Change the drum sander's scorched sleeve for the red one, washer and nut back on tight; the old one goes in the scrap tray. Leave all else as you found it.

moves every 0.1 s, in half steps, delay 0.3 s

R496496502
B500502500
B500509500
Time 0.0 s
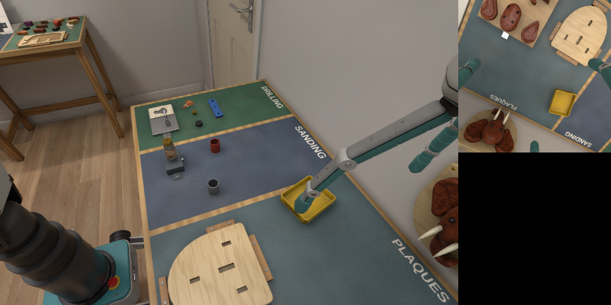C547 R543559281500600500467500594175t500404700i583548700m417548700e453479305

B500518500
B500527500
R493494512 B500535500
B500542500
B500549500
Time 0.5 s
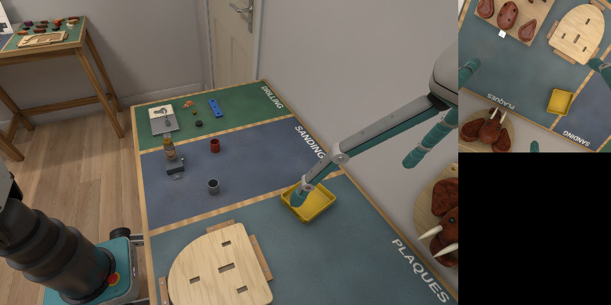C547 R541559284499600501467499594175t500404700i583548700m417548700e451479309

B500554500
B500559500
B500563500
B499566500
B499568500
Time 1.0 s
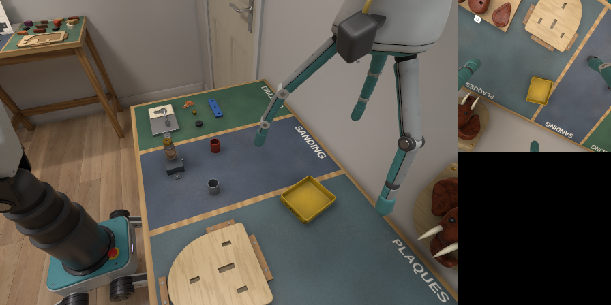C547 R532559310500600500467500594175t500404700i583548700m417548700e443479332

B500569500
B500569500
B500568500
B500565500
B500561500
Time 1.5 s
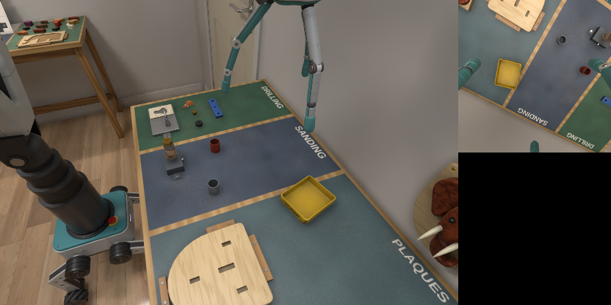C547 R519559345500600500467500594175t500404700i583548700m417548700e431479366

B500556500
B500551500
B500545500
B500538500
B500530500
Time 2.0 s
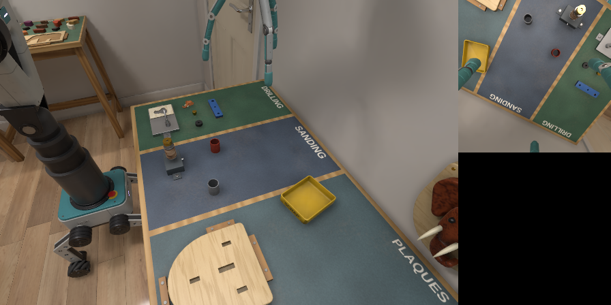C547 R508559377500600500467500594175t500404700i583548700m417548700e420479398

B500521500
B500513500
hold
hold
hold
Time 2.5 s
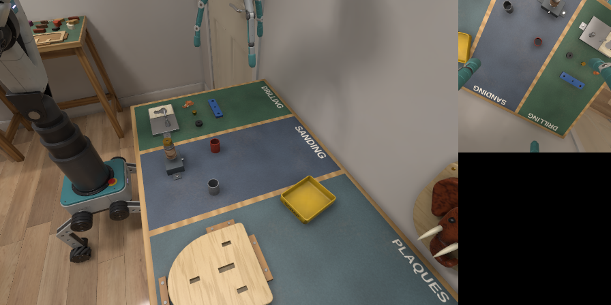C547 R502559394500600500467500594175t500404700i583548700m417548700e413479416

hold
hold
hold
hold
hold
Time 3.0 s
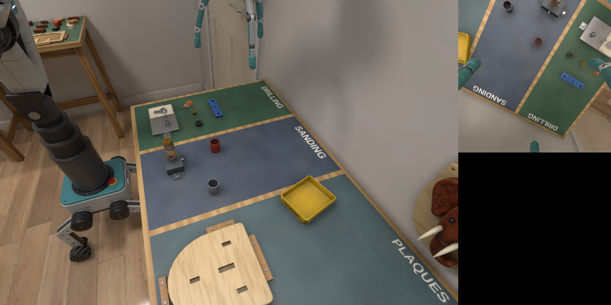C547 R503559393500600500467500594175t500404700i583548700m417548700e413479417

hold
hold
R482502494500510500500t500503500i497499500m503499500
R467510484500524500500t500509500i492496500m508496500
R444520472500550500500t500512500i490494500m510494500
R424528461500572500500t500511500i491494500m509494500
